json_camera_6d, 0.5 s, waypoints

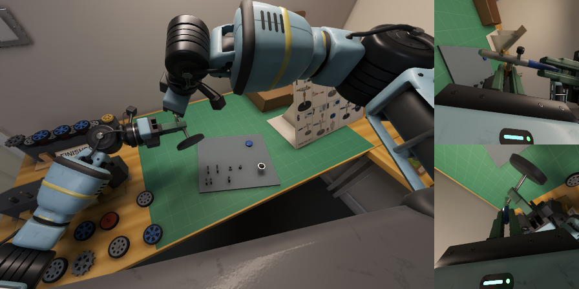R -106 -101 456, -29 23 93, -26 92 -31, 11. L -110 -58 516, 91 -22 35, 29 -24 -93, 13. Base. Head -11 50. Camera 1344, 0 -64 -77
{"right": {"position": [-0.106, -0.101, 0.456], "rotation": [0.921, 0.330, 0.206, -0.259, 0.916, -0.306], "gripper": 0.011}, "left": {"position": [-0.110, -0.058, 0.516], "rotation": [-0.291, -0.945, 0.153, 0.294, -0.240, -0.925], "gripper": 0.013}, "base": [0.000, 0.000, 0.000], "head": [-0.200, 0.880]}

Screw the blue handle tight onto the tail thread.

{"right": {"position": [-0.105, -0.100, 0.456], "rotation": [0.198, 0.965, -0.173, -0.937, 0.135, -0.322], "gripper": 0.009}, "left": {"position": [-0.110, -0.060, 0.514], "rotation": [-0.298, -0.942, 0.157, 0.286, -0.245, -0.926], "gripper": 0.000}, "base": [0.000, 0.000, 0.000], "head": [-0.199, 0.879]}
